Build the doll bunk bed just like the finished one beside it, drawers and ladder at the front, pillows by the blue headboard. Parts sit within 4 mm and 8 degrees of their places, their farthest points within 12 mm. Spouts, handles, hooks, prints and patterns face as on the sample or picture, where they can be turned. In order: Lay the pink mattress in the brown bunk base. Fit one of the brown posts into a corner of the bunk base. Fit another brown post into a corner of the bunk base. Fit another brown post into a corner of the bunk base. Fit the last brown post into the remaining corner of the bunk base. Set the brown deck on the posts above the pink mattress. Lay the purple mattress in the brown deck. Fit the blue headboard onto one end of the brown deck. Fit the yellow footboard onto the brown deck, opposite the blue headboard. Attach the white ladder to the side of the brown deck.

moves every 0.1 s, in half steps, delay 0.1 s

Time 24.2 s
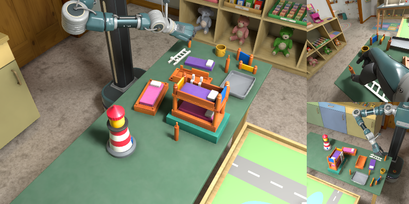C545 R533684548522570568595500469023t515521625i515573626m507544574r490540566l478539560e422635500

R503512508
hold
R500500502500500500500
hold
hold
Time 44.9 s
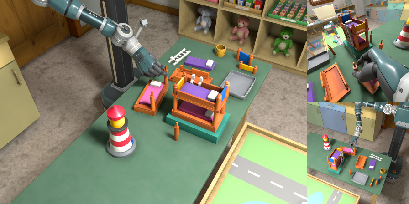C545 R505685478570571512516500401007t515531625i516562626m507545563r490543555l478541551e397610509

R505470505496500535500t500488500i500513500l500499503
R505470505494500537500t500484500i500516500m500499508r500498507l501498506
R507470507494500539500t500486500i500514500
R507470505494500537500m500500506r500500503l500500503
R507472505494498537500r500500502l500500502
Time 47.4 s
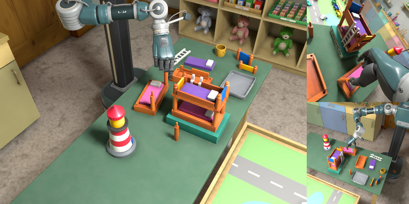C545 R507676469500600501516501401038t515510624i515583626m507544574r490541566l478539559e420630499

R497532507
R497528505
R498506502
R500484500494500501500t502498501
R502480500
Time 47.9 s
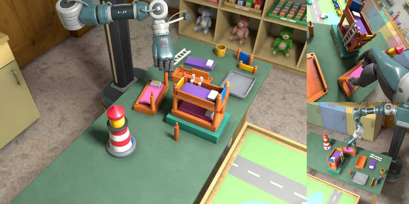C545 R507676469499600502516503401037t515511624i515583626m507544574r490541566l478539559e420630499

R501484504493500497500
Rt499500500
hold
R500496502t499502500i500499500
R500480502t500507500i500493500
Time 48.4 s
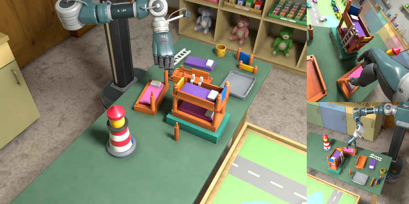C545 R507674469500600499516499401039t515510625i515583626m507544574r490541566l478539559e420629499

R504462501500500498500t500502500i500497500
R522448498502504489500t501510499i501491499m500500499r500500499
R540446495503506481500t500501500i500497500m499500500r500499500
R559452490504508473500t500504500i500495500
R569464488505510467500e531510493
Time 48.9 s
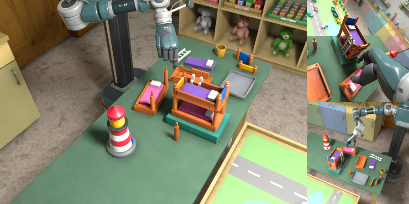C545 R514663468510600500513499401027t515517624i515575626m506544574r490540566l478539559e423629498

R575482487504512463500t501517497i502483496m500500498r500501498l500500499e532516495
R577502487502512461500t500501500i500499500m501500500r500501500l500500501e530524499
R577520487502512461500t499499500
R577530487502512461500t499494501m500500501r500500501
R577542489500512462500i499503500
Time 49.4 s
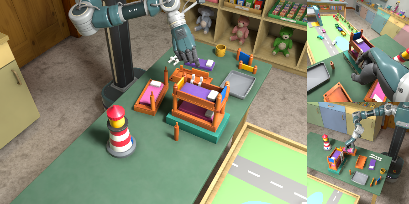C545 R535662464542591501503500400021t515522624i516571626m507544574r490541566l478539560e432634497

R575550489498512462500
R567562491498512466500
R558566492497510470500
R546564494498508476500
R536558496499506482500e523536516
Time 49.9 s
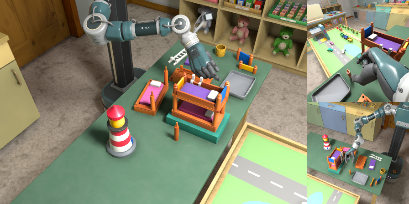C545 R554677460567574495493500400023t515521624i515573625m506544574r490541566l478539560e441648501

R522546498498504488500
R512536502499502492500
R505520503
hold
hold
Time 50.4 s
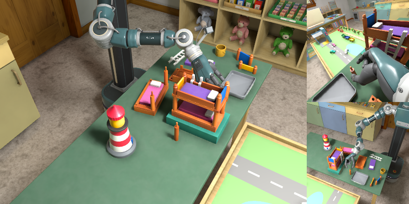C545 R559686459573568494491501400023t515521624i515573625m506544574r490541566l478539560e445655505

hold
R506510501498500500500t500506500i500495500
R514522502496500501500
R519530503i500495500
R516526501t500505500i500495500
R512520502t500504500i500495500
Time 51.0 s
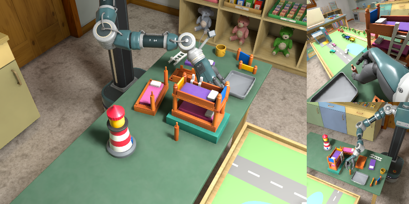C545 R562691459573568493491499400015t515526624i515568625m506544574r490541566l478539560e448657506

R511514502t500504500i500495500
R504508501t500504500i500495500
Rt500504500i500494500
Rt500504500i501494500
Rt500502500
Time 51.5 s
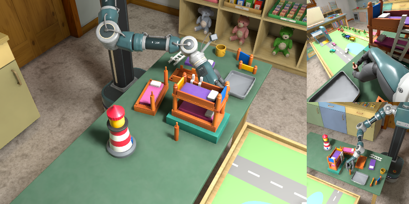C545 R564694459573568493491499400005t515532625i515561626m506544574r490541566l478539560e450659507

Rt500504498i500495498l501500499
Rt501509497i501492497m500500497r500500497l501500498
Rt501513496i502489496l501500497
Rm500500497r500500497
Rm500500497r500500497l500500497
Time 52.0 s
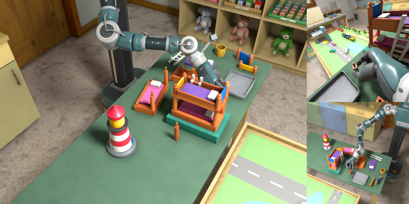C545 R564694459573568493491499400003t515533624i516559625m506544572r490541563l479539557e450659507

Rm500500497
R500494502m500500497r500500497l500500498
R500480502m500500497r500500497l500501498
R498462502
R490444502m500500497r500501497l500501498
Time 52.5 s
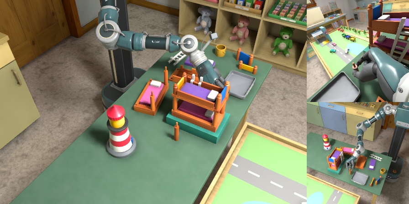C545 R564691459573568493491499400003t515533624i516559626m506544567r491540559l479540554e450659507

R484432501500498500500e480466479
R473418498m500500497r499501498l500501498
R463408498500496500500
R453402496500496500500
R444404495500494500500t502512496m500501499r500502499
